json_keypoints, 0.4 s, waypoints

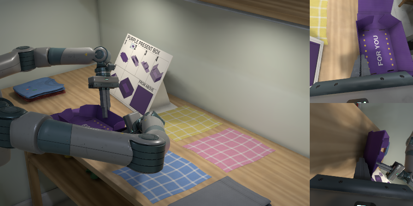R 549 -177 834, 11 83 -54, 7 54 84, 0. L 636 8 838, -30 -39 -87, -95 12 28, 2. Base. Camera -564 -1524 1754, 64 65 -41, 71 -71 -3
{"right": {"points": [536.1, -276.9, 898.8, 548.2, -182.5, 825.1, 549.7, -171.7, 841.9]}, "left": {"points": [672.6, 55.0, 942.5, 625.6, 9.5, 841.3, 646.7, 6.8, 835.2]}, "base": [0.0, 0.0, 0.000]}

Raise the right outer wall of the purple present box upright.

{"right": {"points": [536.6, -265.3, 911.4, 548.6, -173.2, 834.8, 550.1, -161.9, 851.3]}, "left": {"points": [671.8, 53.6, 941.8, 626.4, 9.6, 839.3, 645.7, 7.2, 833.7]}}
